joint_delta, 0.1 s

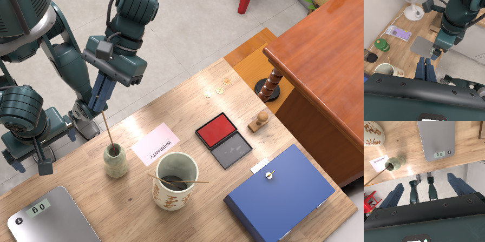R joints 123 23 -106 71 -60 98 -134, 514 -128 276, 0 0 -100, 0 -100 0, 110. L joints 138 21 -117 73 -27 58 -36, 534 -3 392, 27 -64 -72, -95 -29 -9, 2. Torso joints 408. Camera 871 -144 1120, -27 32 -91, 61 79 10

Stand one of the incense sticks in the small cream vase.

R500499500499500501500500 L486516472557497439488498
